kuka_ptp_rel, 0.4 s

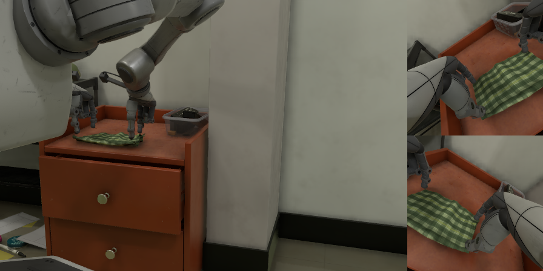R joints 98 7 -109 56 -98 35 -110, 669 209 442, -5 14 -99, 96 29 -1, 34, tips 13 16 134, 16 85 135, 7 47 80, -11 44 72. L joints 33 72 -52 115 36 -56 76, 626 370 442, 2 -14 -99, -98 -19 0, 39, tips 12 -13 134, 16 -89 135, 7 -47 80, -11 -43 71. Torso joints 295. Camera -393 -686 789, 82 51 -25, 53 -85 2

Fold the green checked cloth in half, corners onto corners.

R: PTP_REL {A1 -2.07, A2 -1.41, A3 -0.52, A4 -2.36, A5 -0.81, A6 -0.97, A7 -0.36}
R: GRIP(34.4)
L: PTP_REL {A1 -1.17, A2 -1.90, A3 -0.47, A4 -2.22, A5 -2.03, A6 1.27, A7 -0.18}
